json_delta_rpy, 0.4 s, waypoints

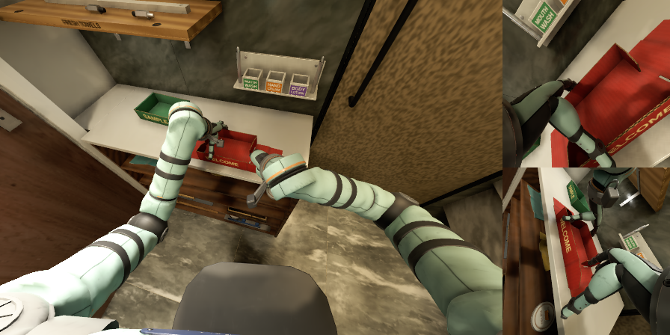R 437 1 863, 19 -5 -98, 86 48 14, 61, tips 13 -10 103, 13 89 104, 5 37 63. L 554 147 832, -4 1 -100, -98 20 4, 81, tips 12 30 90, 18 -110 90, 4 -108 93. Base. Camera 176 5 1283, 54 4 -84, 6 -100 -1

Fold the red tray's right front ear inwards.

{"right": {"position": {"x": -24.5, "y": -5.5, "z": -31.3}, "rotation": {"roll": -0.3, "pitch": 0.3, "yaw": -3.7}, "thumb": {"thumb_x": 0.1, "thumb_y": 0.4, "thumb_z": -0.1}, "index": {"index_x": 0.3, "index_y": 0.0, "index_z": 0.1}, "middle": {"middle_x": 0.0, "middle_y": 0.0, "middle_z": -0.1}}, "left": {"position": {"x": 0.8, "y": 0.7, "z": -4.2}, "rotation": {"roll": -0.1, "pitch": -0.5, "yaw": -0.1}, "thumb": {"thumb_x": -0.1, "thumb_y": -4.0, "thumb_z": 3.0}, "index": {"index_x": 0.2, "index_y": 2.7, "index_z": 2.1}, "middle": {"middle_x": 0.1, "middle_y": 1.8, "middle_z": 0.8}}, "base": {"forward": 0.1, "left": -0.5, "turn_left": 0.0}}
